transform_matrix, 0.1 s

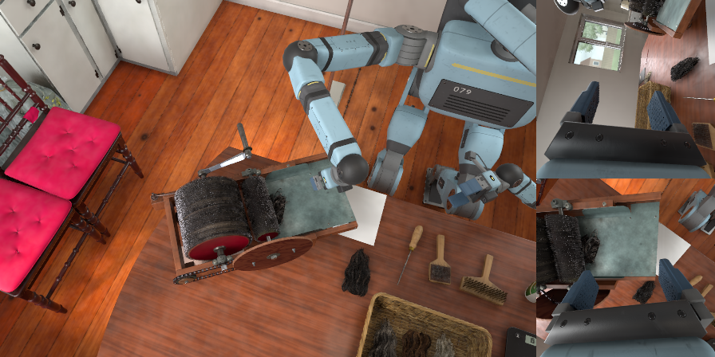R 604 -384 356, -27 -29 -92, -69 73 -3, 94. L 497 -8 291, 67 -74 0, 0 0 -100, 75. Camera 1180 -351 1420, -43 -17 -89, -34 94 -1
right matrix: -0.675 -0.686 -0.272 0.604 -0.623 0.727 -0.289 -0.384 0.396 -0.025 -0.918 0.356; gripper: 0.094
left matrix: -0.741 -0.001 0.671 0.497 -0.671 0.004 -0.741 -0.008 -0.002 -1.000 -0.003 0.291; gripper: 0.075

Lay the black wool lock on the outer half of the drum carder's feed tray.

right matrix: -0.735 -0.585 -0.344 0.626 -0.521 0.811 -0.267 -0.356 0.435 -0.017 -0.900 0.342
left matrix: -0.741 -0.001 0.671 0.497 -0.671 0.004 -0.741 -0.008 -0.002 -1.000 -0.004 0.291
